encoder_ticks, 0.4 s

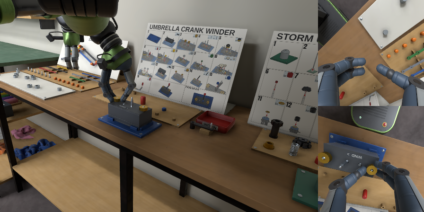R joints -48 11 76 -36 -106 -66, 406 48 75, 0 0 -100, -33 94 0, 17, tips 0 -19 145, 12 14 147, -12 17 147. L joints 10 -7 103 -25 -65 -139, 460 327 109, -1 0 -100, 70 72 -1, 22, tips 0 20 130, 12 -19 131, -12 -19 130. Torso joints 720. Base. Camera -50 -405 302, 78 51 -37, 56 -83 5
1501,2176,2915,1637,843,1299,17,0,-19,145,12,14,147,-12,17,147,2156,1966,3223,1765,1314,461,22,0,20,130,12,-19,131,-12,-19,130,720,0,0,2048

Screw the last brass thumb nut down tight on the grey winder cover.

1489,2110,2999,1593,1039,1027,23,0,-22,145,12,18,147,-12,20,147,2156,1965,3224,1765,1314,461,22,0,20,130,12,-19,131,-12,-19,131,720,0,0,2048
